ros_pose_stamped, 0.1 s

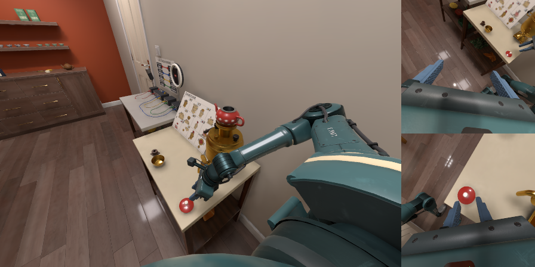R 364 -186 100, 33 35 -87, 73 -69 0, 36. L 389 353 347, 53 -48 -70, -67 -74 0, 110. Base. Camera 103 -48 600, 68 -44 -58, -55 -84 0
right_pose: {position: {x: 0.3637, y: -0.1857, z: 0.0999}, orientation: {x: -0.889, y: -0.384, z: -0.229, w: 0.101}}
right_gripper: {position: 0.0361}
left_pose: {position: {x: 0.3887, y: 0.3526, z: 0.3474}, orientation: {x: 0.859, y: -0.331, z: 0.364, w: 0.139}}
left_gripper: {position: 0.1100}
base: {forward: 0.0000, left: 0.0000, turn_left: 0.000}

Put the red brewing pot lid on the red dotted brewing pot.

right_pose: {position: {x: 0.3632, y: -0.1736, z: 0.0728}, orientation: {x: -0.887, y: -0.382, z: -0.236, w: 0.105}}
left_pose: {position: {x: 0.3887, y: 0.3527, z: 0.3472}, orientation: {x: 0.859, y: -0.331, z: 0.365, w: 0.139}}
base: {forward: 0.0001, left: 0.0002, turn_left: 0.000}
